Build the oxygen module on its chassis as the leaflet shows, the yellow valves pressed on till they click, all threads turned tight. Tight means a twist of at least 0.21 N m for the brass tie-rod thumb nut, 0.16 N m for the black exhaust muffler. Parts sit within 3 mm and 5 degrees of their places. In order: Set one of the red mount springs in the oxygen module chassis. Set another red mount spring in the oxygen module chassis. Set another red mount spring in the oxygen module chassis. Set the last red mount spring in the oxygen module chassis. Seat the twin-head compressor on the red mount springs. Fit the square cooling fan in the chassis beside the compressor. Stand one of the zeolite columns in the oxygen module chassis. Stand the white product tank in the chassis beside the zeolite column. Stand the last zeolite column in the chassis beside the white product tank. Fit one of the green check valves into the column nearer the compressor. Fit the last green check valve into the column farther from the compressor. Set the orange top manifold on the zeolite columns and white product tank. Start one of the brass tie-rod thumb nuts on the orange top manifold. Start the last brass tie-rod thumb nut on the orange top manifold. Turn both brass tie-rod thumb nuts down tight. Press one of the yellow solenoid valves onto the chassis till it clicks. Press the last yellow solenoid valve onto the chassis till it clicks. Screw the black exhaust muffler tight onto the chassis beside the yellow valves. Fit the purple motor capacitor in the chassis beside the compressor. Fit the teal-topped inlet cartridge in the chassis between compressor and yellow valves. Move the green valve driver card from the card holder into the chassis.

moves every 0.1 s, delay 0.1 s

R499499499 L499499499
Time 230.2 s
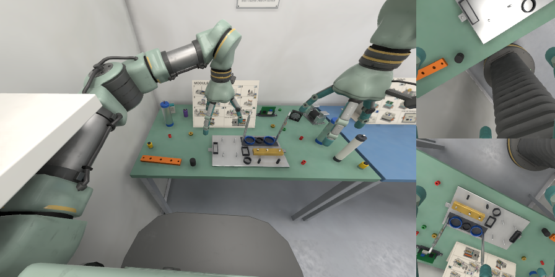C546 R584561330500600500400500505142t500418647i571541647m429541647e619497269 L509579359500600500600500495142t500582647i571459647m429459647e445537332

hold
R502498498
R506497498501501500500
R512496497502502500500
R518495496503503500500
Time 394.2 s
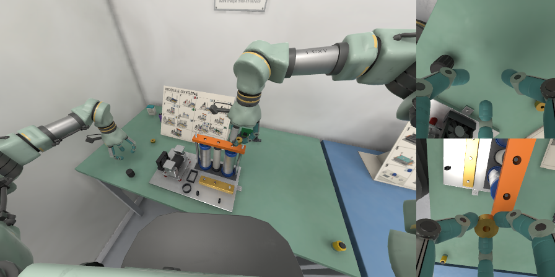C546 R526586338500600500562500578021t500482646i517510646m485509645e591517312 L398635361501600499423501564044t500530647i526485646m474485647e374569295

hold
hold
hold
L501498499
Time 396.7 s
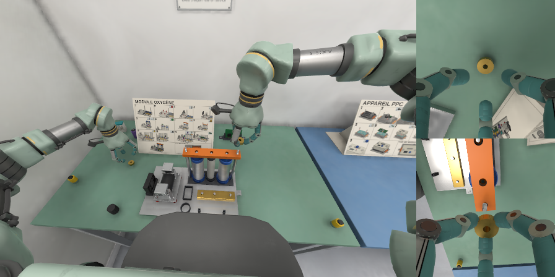C546 R527586337500600500562500578021t500482645i516510646m484509646e592517311 L399636361500600500422500562044t500530647i526485646m474485647e373569294

hold
hold
hold
Ri482488489m517493491
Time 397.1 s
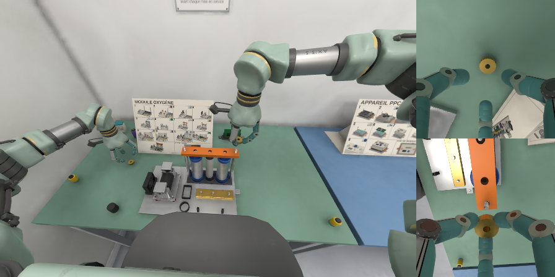C546 R526586338500600500562500578021t500482645i516510646m484509646e591518312 L398637361501600499422501562044t500530647i526485646m474485647e374570295

hold
hold
hold
R500502499500488500500 L500503499500486500500
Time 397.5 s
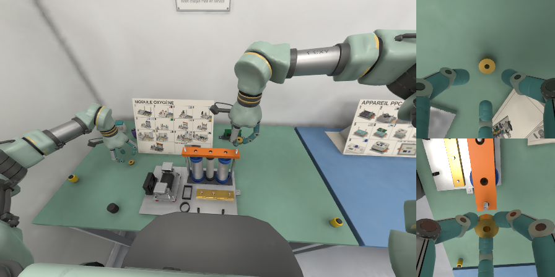C546 R526586338500600500562500578021t500482646i517510646m485509646e591517312 L398637361500600500422501562044t500530647i526485646m474485647e373570295

R500504499500476500500 L500509500500472500500
R501506499500468500500 L501512500500464500500
R502506499500467500500 L502511500500462501500
R503506498500467500500 L502510499501462501500
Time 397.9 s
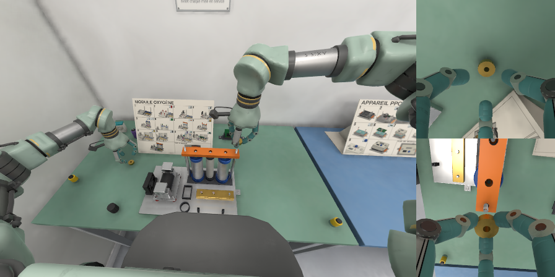C546 R526588338500600500537500593021t500482646i517510646m485510646e591518312 L398641361501600499405501532044t500530647i526485646m474485647e375573295

R502506498500467501500 L501510499501464501500
R502506499501466501500 L501506499500476500500
R501506499501467501500 L501502499500489500500
R502507499500471500500
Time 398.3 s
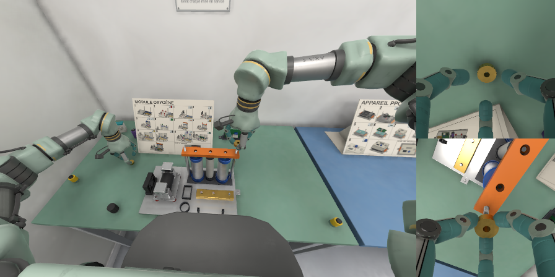C546 R527591338499600500494500600021t500482646i517510646m485510646e592519312 L398644362500600500400500493044t500530647i526485646m474485647e375576295

R501508499500476500500
R501506499500486500500
R501502498500494500500i481490489m517493492 L501498499
hold
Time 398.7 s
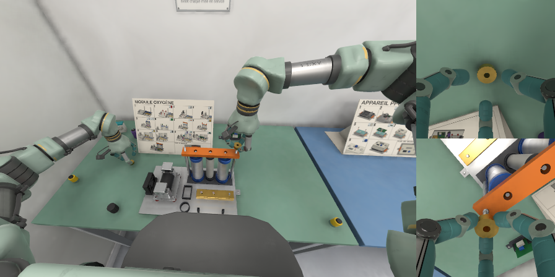C546 R527594338499600500467500595021t500482646i517510646m485510646e592520313 L398644361500600500400500493044t500530647i526485646m474485647e375576295

hold
hold
R501500498501500500500 L500504499
R501501498 L499510498
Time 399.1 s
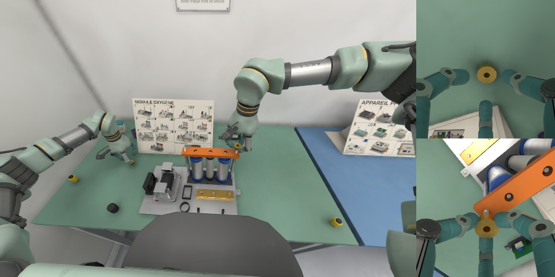C546 R527594338500600500467500594021t500482645i516510646m484510646e592520313 L398644362500600500400500493044t500530647i526485646m474485647e375576295

R501502498 L499516498
R501502499 L500518498t500496500i497502500m504502500
R501503499 L501515499t500495500m505503500
R501506499 L501510499t500495500i496502500m505503500
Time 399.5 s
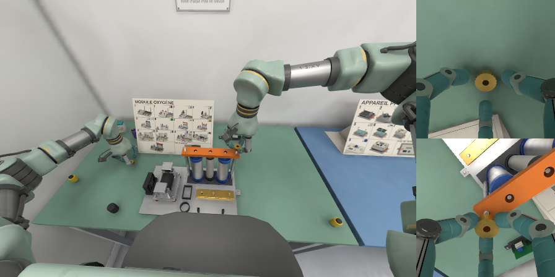C546 R527595338500600501467499594021t500482645i516510646m484510646e592521313 L398651361500600500400500493040t500528647i525486646m476486647e377580295

R501510498 L501504499t500495500i496502500m505503500
R501512498 Lt500495500i496502500m505503500
R501509498 Lt500495500i496502500m505503500
Lt500495500i496502500m505503499
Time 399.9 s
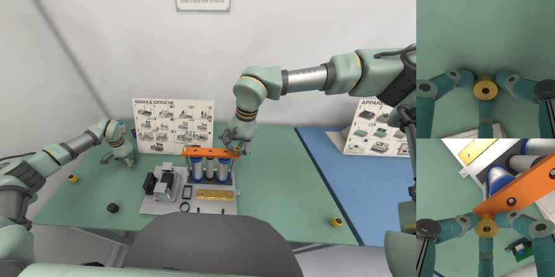C546 R527599338500600501467499594021t500482645i516510646m484510646e592523314 L398653361500600500400500493028t500521647i520488646m482490647e377580295

Lt500497500i496502500m503502499
Lt500500499i496503500m501500499
Lt500495498i496503498m506504497
L501499499t500489495i490506494m513508493
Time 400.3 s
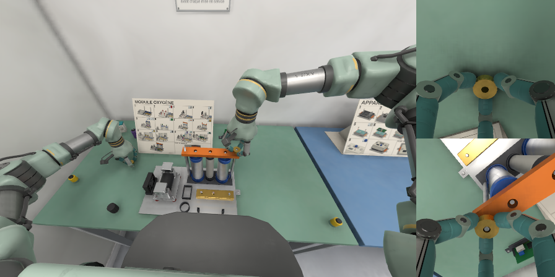C546 R527599338500600501467499594021t500482645i516510646m484510646e592523314 L397653361500600500400500493024t500520647i517490647m483490647e377580295

Lt500487495i488507493m515509492
L501497499
L502487498t500489495
L504476498
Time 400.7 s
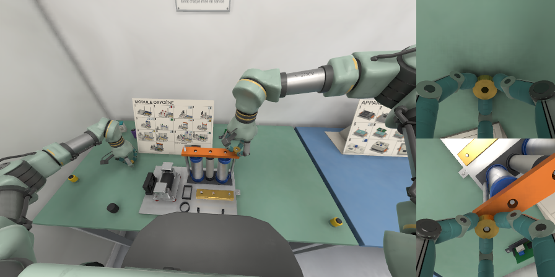C546 R527599338500600501467499594021t500482645i516510646m484510646e592523314 L398653361500600500400500493021t500518646i517490646m485491646e377580295

L513465496
L524460493500501500500
L537458490499502500500t500488495i486508493m515510492
L545459488499502500500t500486493i484509491m517511490
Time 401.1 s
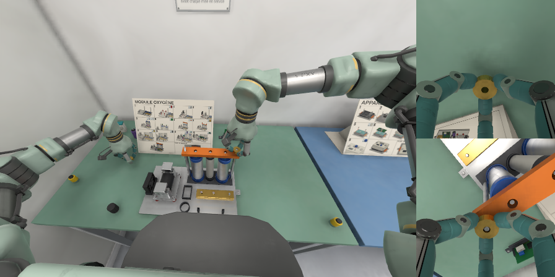C546 R527599338500600501467499594021t500482645i516510646m484510646e592523314 L403640360500600500400500493021t500518646i517490646m485491646e375574295

L549461487499502500500t500485492i483510490m519512489
L550462487500502500500
Rt501512494m518492490 L550462487500502500500t500485493i483511490
L550462487499502500500
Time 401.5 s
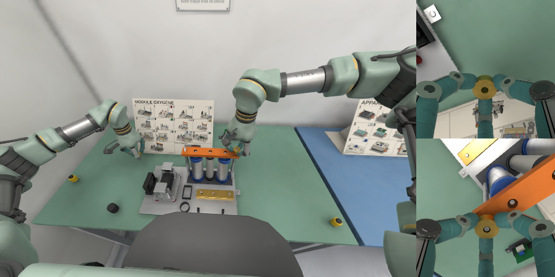C546 R527599338500600501467499594021t500482645i516510646m484510646e591523314 L421626356500600500400500496021t500518646i517490646m485491646e378570301

L551463486499503500500
L551463486
L551463486500502499500
L550463486499502499500
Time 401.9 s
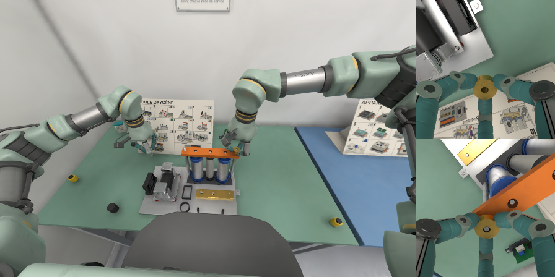C546 R526599338500600501467499594021t500482645i516510646m485510646e591523314 L440613351499600499400499499021t500518646i517490646m485491646e386564310

L550463487499503500500
L550463487
L550463487500502500500
L550464486500502499500e539474524
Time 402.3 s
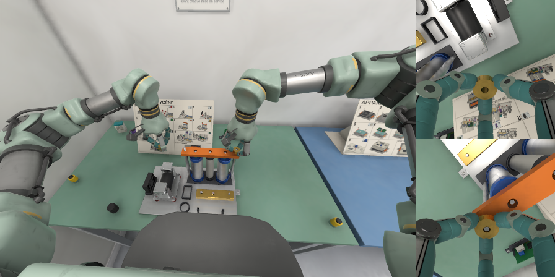C546 R526599338500600501467499594020t500482645i516510646m485510646e591523314 L458599346499600499400499502021t500518646i517490646m485491646e399557320

L546471487499502499500
L540480489499502500500
L528496492
L517507495
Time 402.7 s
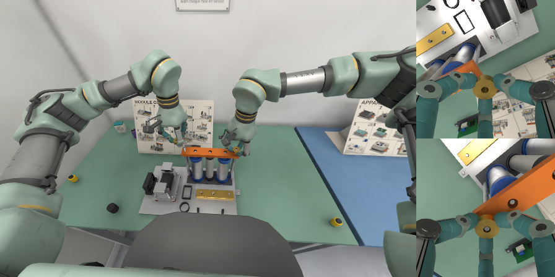C546 R526599338499600501467499594020t500483645i516510646m485510646e591523314 L475590342499600498400500505021t500518646i517490646m485491646e411551326

L507510497
hold
Lm517512490
hold
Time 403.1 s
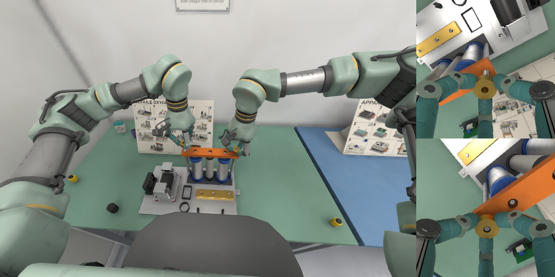C546 R526599338499600501467499594021t500483645i516510646m485510646e591523314 L478593341499600498400500505021t500518646i517490646m485491646e412553327

hold
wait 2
L499499498
hold
Rt501511495i481489489m517492491 L499499499
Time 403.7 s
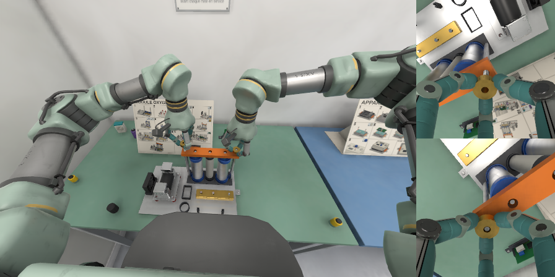C546 R526599338499600501467499594020t500483645i517510646m485510646e591523314 L477593341500600498400500505021t500518646i517490646m485491646e412553327

hold
L500499499
hold
L500499498
L500500497501500500500
L499501497502500501500
L499502497
